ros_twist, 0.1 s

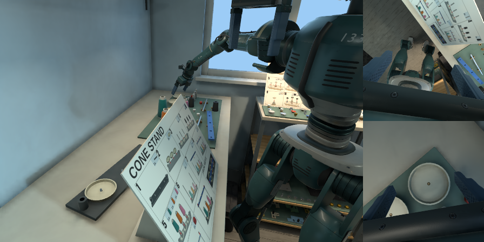R 107 -880 885, 19 -45 -87, -91 -41 1, 108. L 352 -9 1257, 0 0 -100, 0 -100 0, 110. Base. Camera 689 350 1295, -40 -81 -42, -90 43 3

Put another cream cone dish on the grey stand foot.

right_twist: {linear: {x: -0.003, y: -0.002, z: 0.000}, angular: {x: 0.00, y: 0.00, z: 0.00}}
right_gripper: {position: 0.108}
left_twist: {linear: {x: 0.000, y: 0.000, z: 0.000}, angular: {x: 0.00, y: 0.00, z: 0.00}}
left_gripper: {position: 0.110}
cmd_vel: {linear: {x: 0.000, y: 0.000}, angular: {z: 0.00}}
